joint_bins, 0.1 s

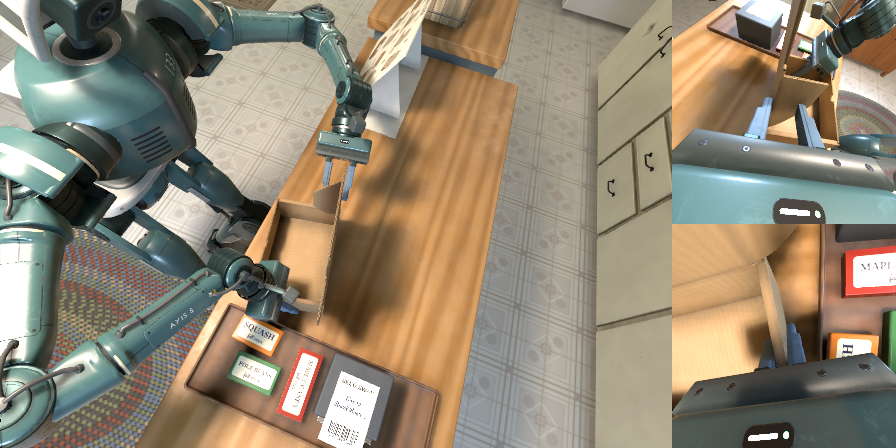R joints 91 59 -108 125 52 -62 69, 459 -208 21, 49 8 -87, 15 -99 0, 9. L joints 75 45 -73 106 108 -47 -31, 470 14 157, 12 -83 -54, -99 -14 0, 33. Torso joints 304. Base. Camera 543 -373 762, -7 46 -88, 95 31 9

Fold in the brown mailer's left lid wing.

128 128 128 128 128 128 128 0 129 123 127 124 127 127 128 27 128 128 128 128
